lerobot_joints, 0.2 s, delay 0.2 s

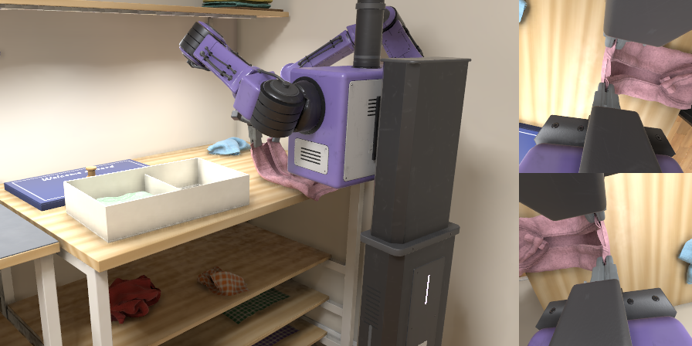R joints 135 22 29 96 -16 -52 -60, 549 -138 113, 9 26 -96, 98 15 13, 4. L joints 118 9 58 85 -44 -61 -2, 535 -50 112, 16 -22 -96, -98 -15 -13, 4. Torso joints 687. Base. Camera -739 906 455, 77 -58 -27, -60 -80 1
{"right_j1.pos": 135.4, "right_j2.pos": 22.2, "right_j3.pos": 28.5, "right_j4.pos": 95.7, "right_j5.pos": -15.8, "right_j6.pos": -51.6, "right_j7.pos": -59.8, "right_grip.pos": 5, "left_j1.pos": 117.7, "left_j2.pos": 8.5, "left_j3.pos": 57.7, "left_j4.pos": 85.3, "left_j5.pos": -44.0, "left_j6.pos": -61.2, "left_j7.pos": -2.4, "left_grip.pos": 5, "t1.pos": 687.5, "forward.pos": 0.0, "left.pos": 0.0, "turn_left.pos": 0.0}

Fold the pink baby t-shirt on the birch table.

{"right_j1.pos": 136.8, "right_j2.pos": 22.4, "right_j3.pos": 27.9, "right_j4.pos": 97.4, "right_j5.pos": -16.6, "right_j6.pos": -50.6, "right_j7.pos": -59.4, "right_grip.pos": 0, "left_j1.pos": 118.4, "left_j2.pos": 8.6, "left_j3.pos": 57.8, "left_j4.pos": 86.4, "left_j5.pos": -44.4, "left_j6.pos": -61.0, "left_j7.pos": -1.5, "left_grip.pos": 6, "t1.pos": 687.4, "forward.pos": 0.0, "left.pos": 0.0, "turn_left.pos": 0.0}
